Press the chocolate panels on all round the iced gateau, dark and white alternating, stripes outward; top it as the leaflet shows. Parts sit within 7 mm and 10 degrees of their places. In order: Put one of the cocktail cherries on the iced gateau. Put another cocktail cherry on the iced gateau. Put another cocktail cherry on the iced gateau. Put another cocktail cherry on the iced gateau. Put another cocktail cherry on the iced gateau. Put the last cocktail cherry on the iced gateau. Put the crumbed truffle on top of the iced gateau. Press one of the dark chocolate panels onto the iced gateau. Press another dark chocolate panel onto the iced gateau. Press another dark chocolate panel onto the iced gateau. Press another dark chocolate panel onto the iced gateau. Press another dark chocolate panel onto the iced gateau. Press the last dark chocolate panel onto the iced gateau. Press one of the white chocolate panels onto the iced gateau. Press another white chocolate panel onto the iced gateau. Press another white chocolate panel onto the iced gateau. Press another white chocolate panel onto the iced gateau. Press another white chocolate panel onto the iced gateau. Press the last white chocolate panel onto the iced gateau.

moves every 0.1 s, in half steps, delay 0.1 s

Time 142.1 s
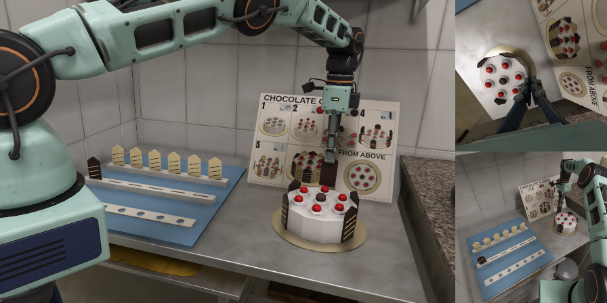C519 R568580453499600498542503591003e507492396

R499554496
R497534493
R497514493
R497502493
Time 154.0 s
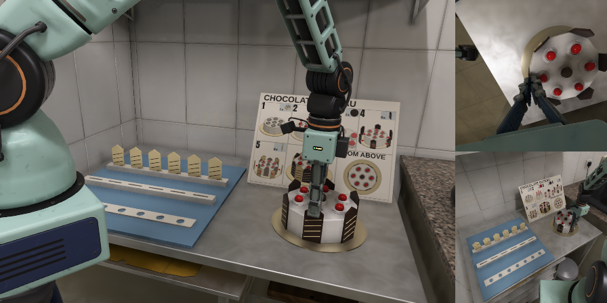C519 R549591412500600501542499591004e501459373

hold
hold
hold
hold
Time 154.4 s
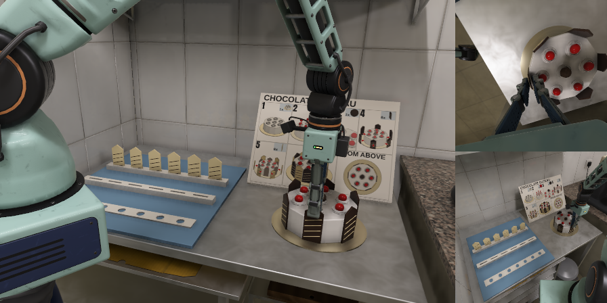C519 R549591412500600501542499591012e501459373

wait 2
R497468497
R487436503
R455432531500498500500
R423450565500496500500
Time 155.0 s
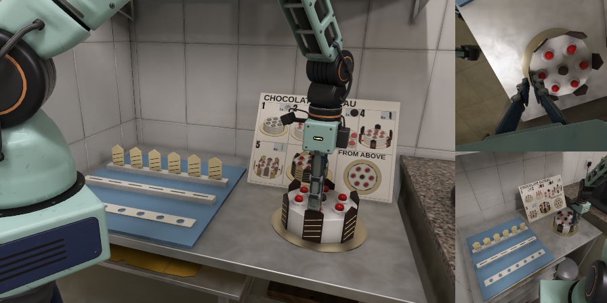C519 R548584412500600501542499591012e498454371

R404472584
R401488583500498502500
R396496584500496502500
R398498585
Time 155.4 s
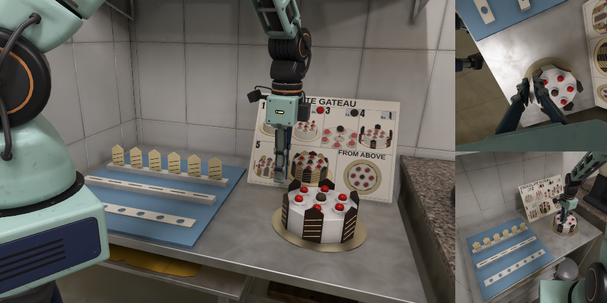C519 R529577428500600501540499592012e487447378

R398500585500496500500
R398498587
R400498585500496502500
R400498585500496502500
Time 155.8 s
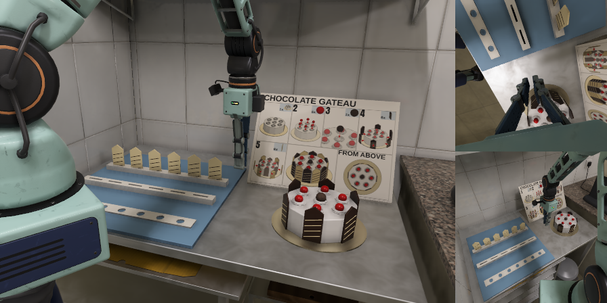C519 R507576447501600500537499593012e478447388

R400500585502496500500
R398500585502496500500
R399500583e454520554
R398500587500496502500e451524555
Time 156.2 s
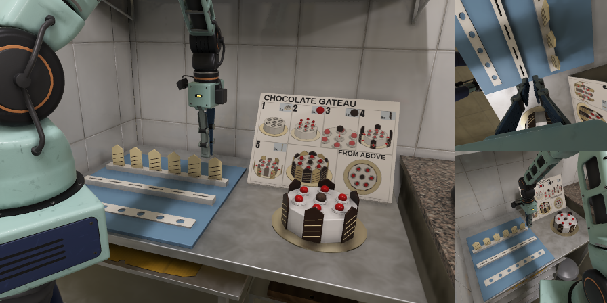C519 R485576465500600500534500594012e470449399

R398498585e454530554
R398498585500496500500
R398502585502496500500
R403506580
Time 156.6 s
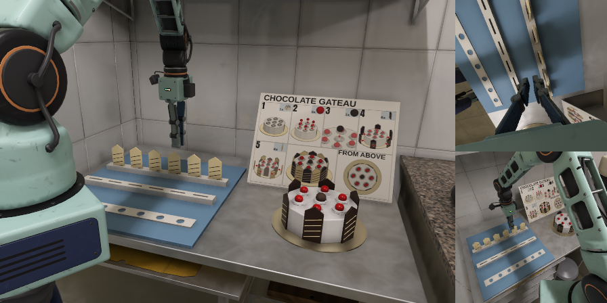C519 R463576484500600499532501595012e459456412

R421512565502498500500
R443516547
R470512526502498500500
hold
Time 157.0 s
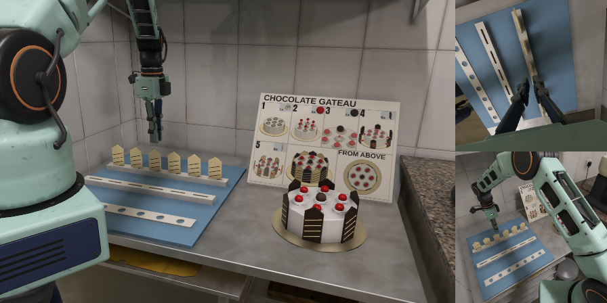C519 R445578499500600500530500595012e450466422

hold
hold
R500520500
R498538500
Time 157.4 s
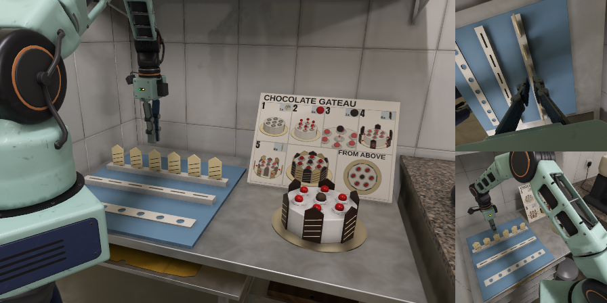C519 R444579500500600500530500595012e450467422

R498544500
R500536502
R502526500
R500520500
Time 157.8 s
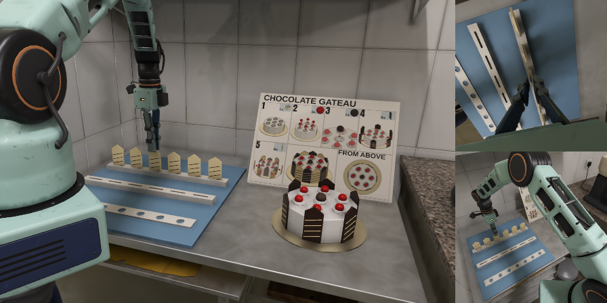C519 R444587500500600500530500595012e450471425

R500510500
R500504500
hold
hold
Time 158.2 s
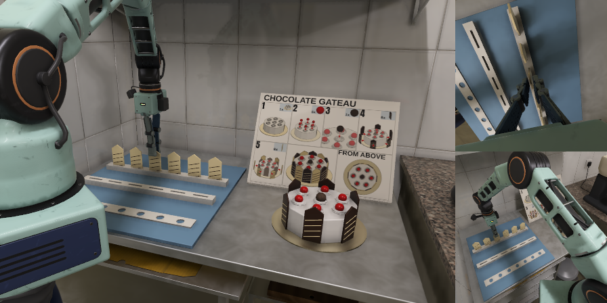C519 R444590500500600500530500595012e450472426

R500500500500500500488
hold
hold
hold
hold
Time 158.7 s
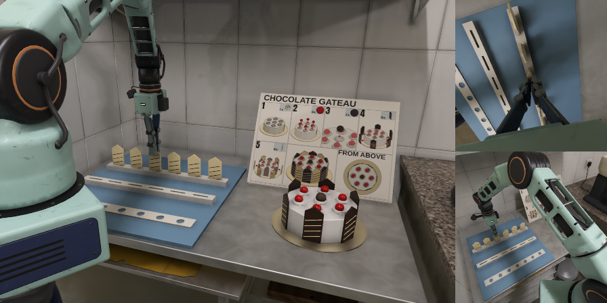C519 R444590500500600500530500595003e450472426

hold
R500482500
R500452498500502500500
R515426489500514500500
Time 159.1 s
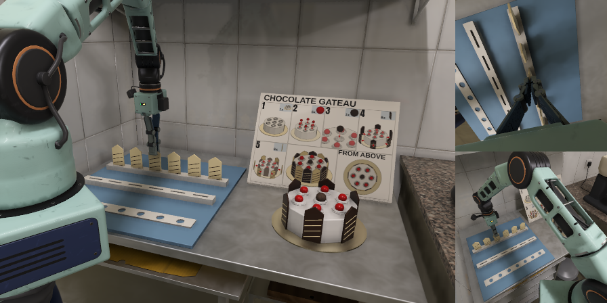C519 R444588500500600500530500595003e450471425

R540414474500536500500
R566424457498558502500
R588446441498576502500
R598472435500584502500
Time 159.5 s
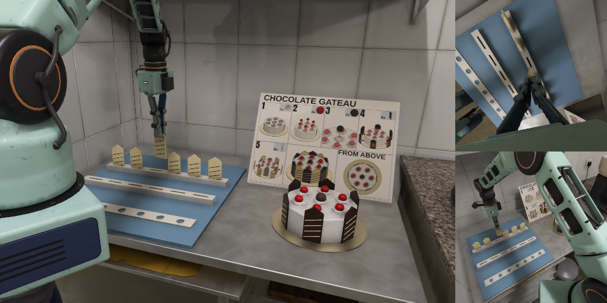C519 R452572494500600501553499585003e452459417

R602484434500588500500
R604492432498590500500
R606496435498590500500
R603496440500588500500
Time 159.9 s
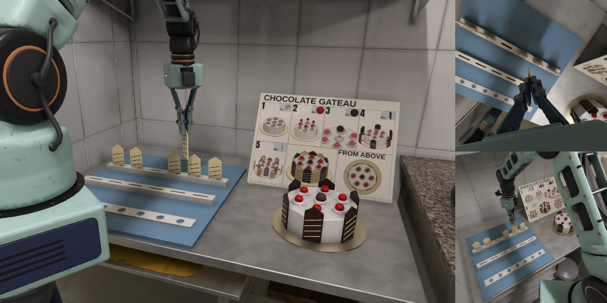C519 R474567480500600501594500534003e456450407

R607496441500590500500
R606496445500590500500
R607498449500590500500
R610496454500588500500
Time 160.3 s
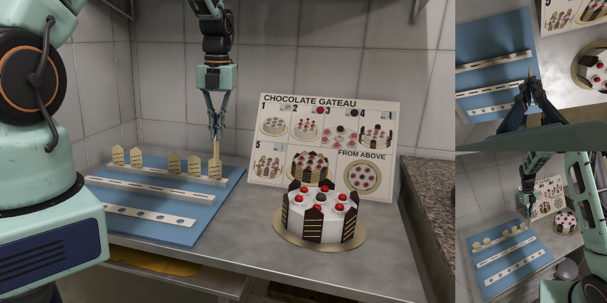C519 R497566467500600500594500467003e461448402

R613496459500590500500
R615496461500590500500
R616498465500590500500
R617496470500590498500
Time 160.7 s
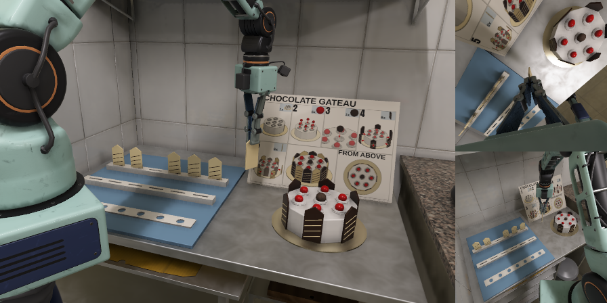C519 R521566457500600500553500415003e468451402

R616496474500588498500
R620496476500592498500
R621498479500592500500
R621500479500590498500
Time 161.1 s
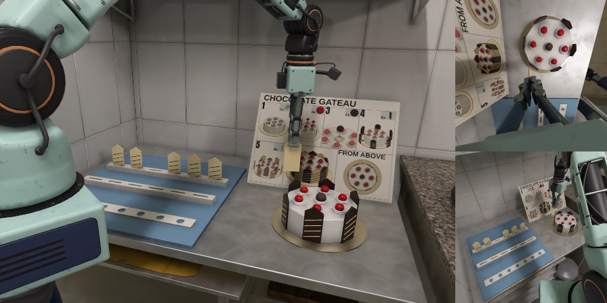C519 R546565451500600500488500401003e479462406

R619502480502586498500
R604506483503578497500
R583514487500562498500
R551512492500538498500
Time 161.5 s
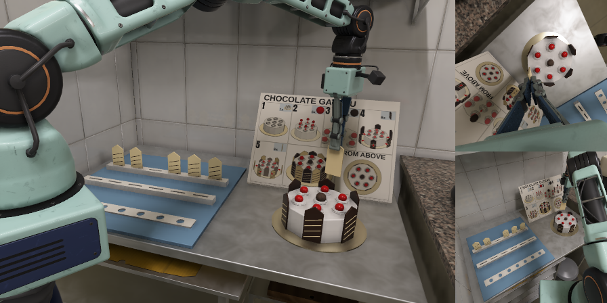C519 R573566446499600500426499433003e499486404

R523506497
R506498501502504498500
hold
hold
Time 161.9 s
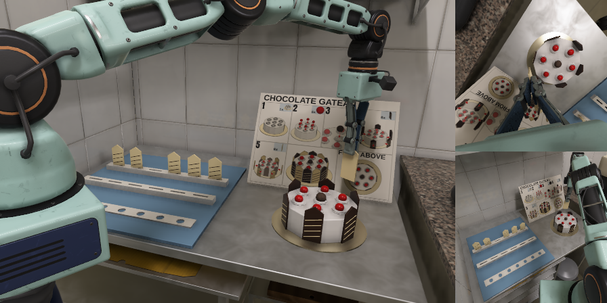C519 R578567445500600500419500442003e501490403

R498530498
R498562498500500502500
R498582498502502502500
R500582498
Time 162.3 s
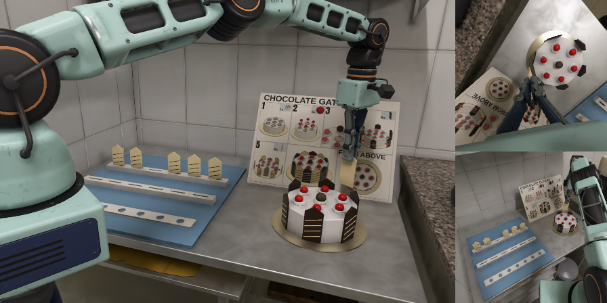C519 R578576445499600500418499442003e502494403

R497570497
R497552497500500500500
R496532499
R497514497500500502500
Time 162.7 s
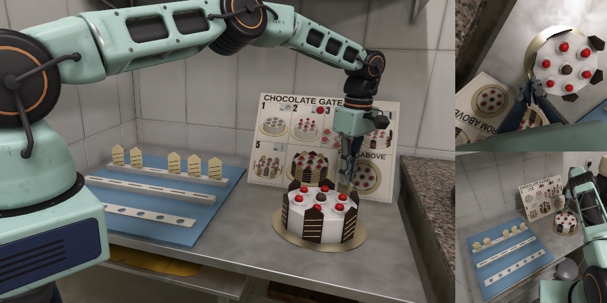C519 R577589445499600501418499443003e503498404

R495506497
R495502495500500502500
R495500497
R495498497
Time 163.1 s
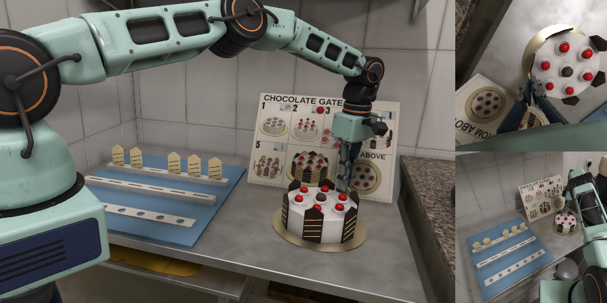C519 R576591444497600501418498443003e503498404

hold
R497500497
hold
hold
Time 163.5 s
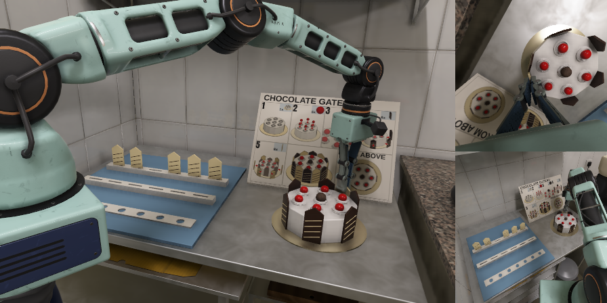C519 R576591444498600501418499443003e502497405

hold
R498500498498500500510
R498500498498500500506
hold
hold
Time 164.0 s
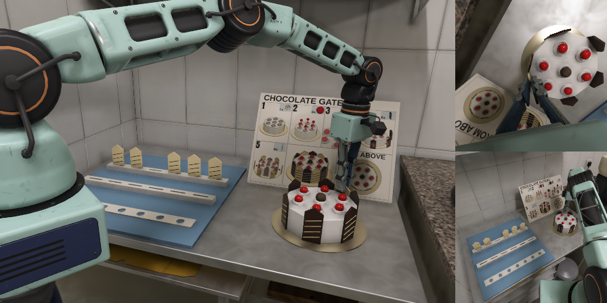C519 R575591443498600500418498443013e501496405

hold
hold
R500466502
R490434508500498500500e484462507
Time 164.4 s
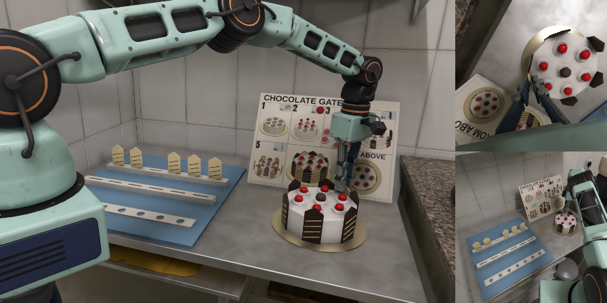C519 R575590443498600500418498443012e502496405

R452432525502488500500e454432523
R411452544500480500500e429416534
R388470556500476498500e417418535
R381482559500474500500e416432531
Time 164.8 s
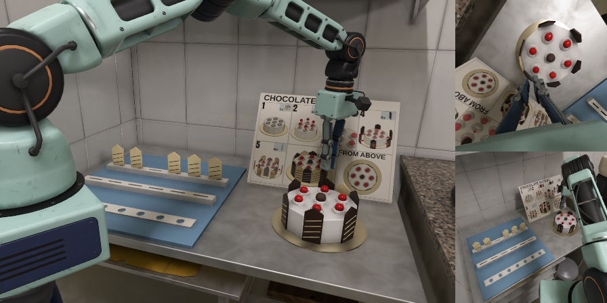C519 R563578450498600501424499435012e493483409

R384494555498474500500e425450525
R381498559498472500500e426456521
R379498558500472500500e428466520
R381496559500474500500e433472516
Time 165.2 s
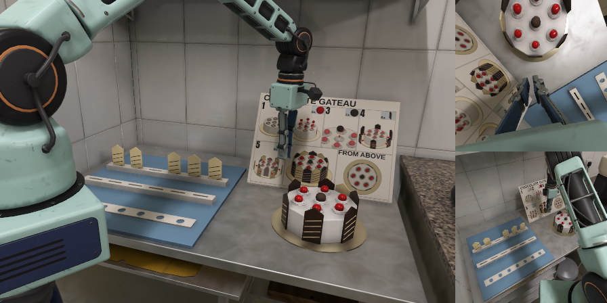C519 R534576464500600501441500419012e471468416

R381498559500474500500e435478515
R381500559500472500500
R384502557500474500500
R388506554500476500500
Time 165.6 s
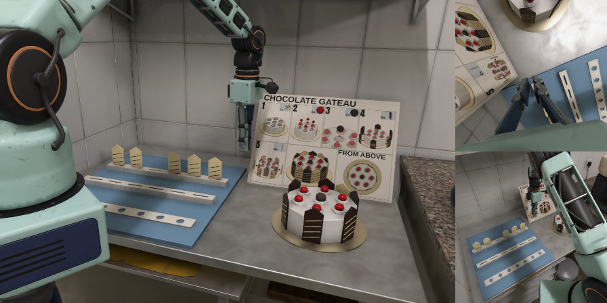C519 R511576475500600500457500410012e460464418

R406510546500478500500
R434514531500484500500
R464512517500492502500
hold
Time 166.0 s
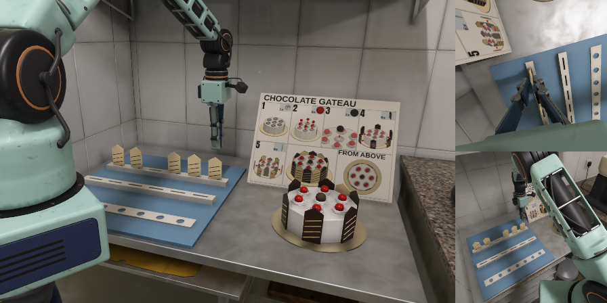C519 R493578484501600500470500405012e450464421

R502500500
hold
R500504500
R500522500
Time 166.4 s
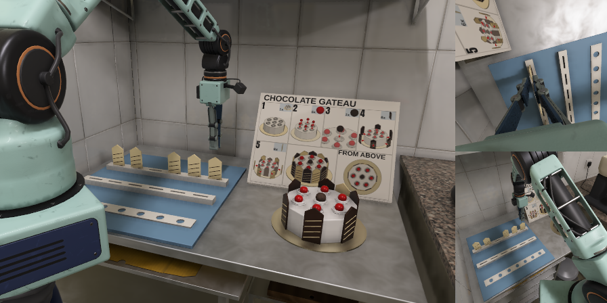C519 R492578484500600500470500405012e450465421

R502540500
R502544500
R500538500
R498528500
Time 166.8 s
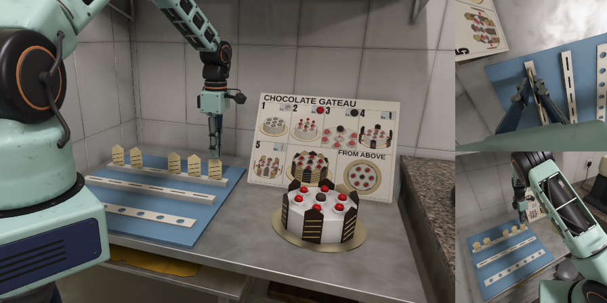C519 R493586484500600500470500405012e451468423

R498520500
R500510500
hold
R500500500
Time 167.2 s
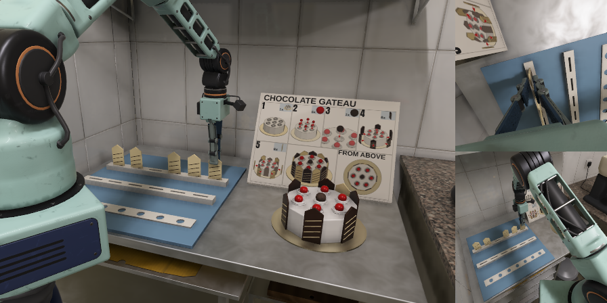C519 R493590484500600500470500405012e451470424

hold
R500500500500500500488
hold
hold
hold
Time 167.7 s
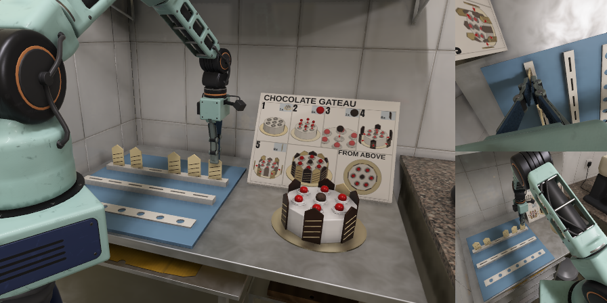C519 R493590484500600500470500405004e451470424

hold
hold
R500494500
R500468500
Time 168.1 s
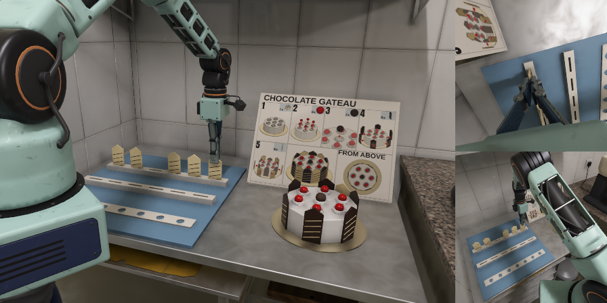C519 R493590484500600500470500405003e451470424

R505440497500498500500
R527418481500488500500
R553416462498476500500
R577432445500466500500
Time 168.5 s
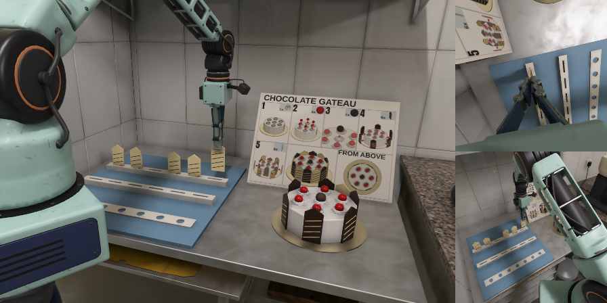C519 R496576482500600500476501403003e451464420

R589460435500458502500
R599478429498454502500
R603488428498454500500
R601492429500454498500
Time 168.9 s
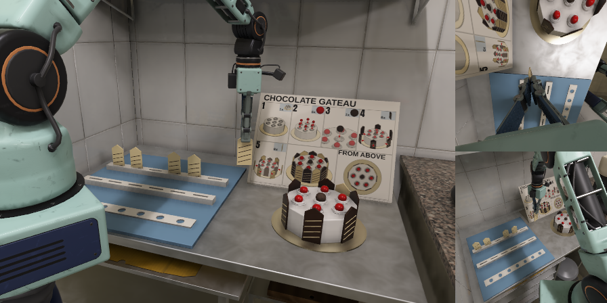C519 R516568467499600500508500400003e462457411

R599494427500454500500
R602494426500454500500
R601496427500454500500
R601496427498452498500
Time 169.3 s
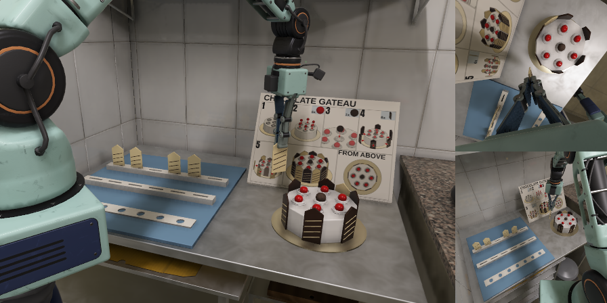C519 R538566451499600501541501409003e476456403

R601496427500452498500e558520469
R601496427500452500500
R601496427500452500500
R602498426500452498500
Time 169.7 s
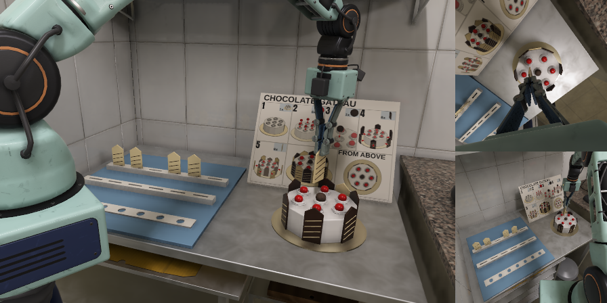C519 R560565436498600500571501429003e489461395

R597502431500456498500
R577508445500464498500
R555514463500474498500
R529510480498486498500
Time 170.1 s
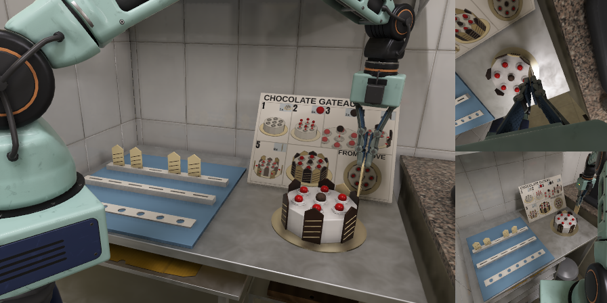C519 R580567421499600501589502455003e504472386

hold
R500500500
R500500500500500500500
hold
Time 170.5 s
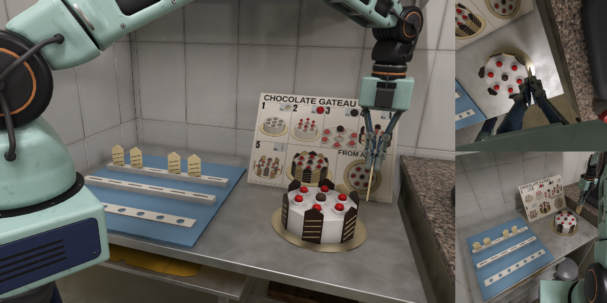C519 R581567420499600500590501457003e504473386

R500504502
R497530503502498502500
R495560505
R497578505500498502500
